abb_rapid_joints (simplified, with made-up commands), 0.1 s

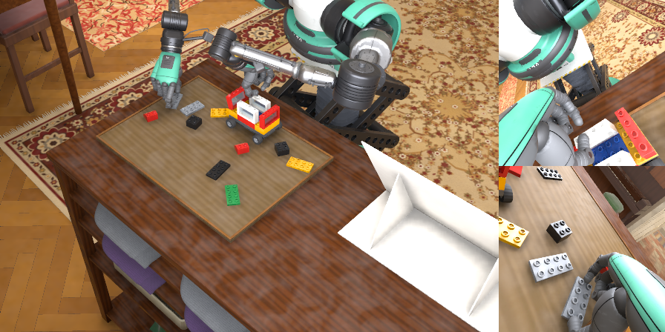R joints 111 53 -95 115 77 -52 24, 541 -82 838, 1 0 -100, 73 68 1, 34, tips 15 13 113, 15 81 115, 6 44 70, -10 40 62, -21 39 56. L joints 122 44 -93 104 138 -106 -101, 396 134 933, 0 3 -100, 98 21 0, 4, tips 17 -33 106, 18 -61 108, 7 -43 73, -10 -41 65, -22 -40 59. Torso joints 127. Base. Camera 1163 1217 1969, -40 -59 -70, -82 57 -1
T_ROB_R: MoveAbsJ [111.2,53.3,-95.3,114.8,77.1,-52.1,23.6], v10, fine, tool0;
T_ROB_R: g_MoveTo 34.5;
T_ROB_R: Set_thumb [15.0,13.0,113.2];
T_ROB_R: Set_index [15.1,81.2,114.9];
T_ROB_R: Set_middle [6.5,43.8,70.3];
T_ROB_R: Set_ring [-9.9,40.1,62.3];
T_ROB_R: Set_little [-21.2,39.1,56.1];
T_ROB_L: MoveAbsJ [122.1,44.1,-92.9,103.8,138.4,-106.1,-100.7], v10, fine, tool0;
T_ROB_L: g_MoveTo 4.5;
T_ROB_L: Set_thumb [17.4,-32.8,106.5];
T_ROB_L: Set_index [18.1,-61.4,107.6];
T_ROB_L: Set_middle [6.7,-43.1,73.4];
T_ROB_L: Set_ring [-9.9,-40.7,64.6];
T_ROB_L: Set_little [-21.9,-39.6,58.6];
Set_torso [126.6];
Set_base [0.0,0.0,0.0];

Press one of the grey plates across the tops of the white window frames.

T_ROB_R: MoveAbsJ [110.7,53.5,-95.6,114.9,76.7,-51.7,23.6], v40, fine, tool0;
T_ROB_R: g_MoveTo 19.4;
T_ROB_R: Set_thumb [15.8,18.6,111.9];
T_ROB_R: Set_index [15.9,75.9,113.2];
T_ROB_R: Set_middle [6.5,43.7,68.2];
T_ROB_R: Set_ring [-9.9,40.1,61.1];
T_ROB_R: Set_little [-20.6,39.6,55.3];
T_ROB_L: MoveAbsJ [122.1,44.0,-92.9,103.7,138.5,-106.1,-100.7], v10, fine, tool0;
T_ROB_L: Set_thumb [17.4,-33.1,106.1];
T_ROB_L: Set_index [18.0,-60.8,107.5];
T_ROB_L: Set_middle [5.7,-43.1,74.2];
T_ROB_L: Set_ring [-10.0,-40.7,65.5];
T_ROB_L: Set_little [-21.7,-39.7,58.5];
Set_base [0.1,0.0,0.0];
